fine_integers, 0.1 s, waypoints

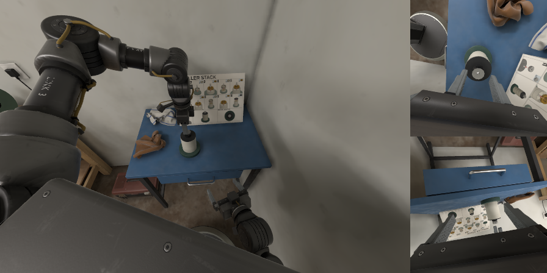R 346 19 870, 67 57 -47, -65 76 0, 110. L 525 250 982, 0 1 -100, 93 36 1, 50. Base. Head 18 50. Camera 124 24 1454, 61 20 -77, 31 -95 0
34595,1919,86965,-7175,19610,4370,11000,52464,25003,98243,-17745,-25923,-111,5027,0,0,0,3132,8736

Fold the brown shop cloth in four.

34560,1811,86984,-7156,19508,4284,11000,50656,27794,101854,-19464,-24090,-711,5027,58,0,3,3223,8647
